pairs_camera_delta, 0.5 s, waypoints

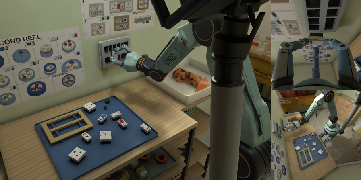R -99 -156 1060, -80 -29 52, -30 95 8, 31, tips 0 -31 147, 26 18 147, -8 4 140. Base. Camera 663, 1 -85 -53

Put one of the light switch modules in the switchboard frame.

position x=-12 y=-9 z=+14 rotation rx=+2.2 ry=-0.4 rz=+0.6 grip=-15 thumb thumb_x=-1 thumb_y=+16 thumb_z=-6 index index_x=-13 index_y=-20 index_z=-8 middle middle_x=+1 middle_y=+0 middle_z=+0 | base forward=+0 left=+0 turn_left=+0.0
